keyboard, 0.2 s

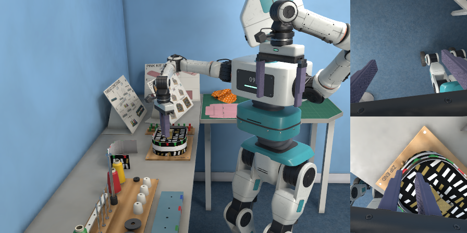R -75 659 1601, 0 100 1, -45 -1 89, 26. L 306 327 1050, 0 100 0, -62 0 78, 128. Base. Camera 790, -1 34 94, 100 4 0

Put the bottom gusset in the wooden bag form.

R> a11 f1 w5 q9
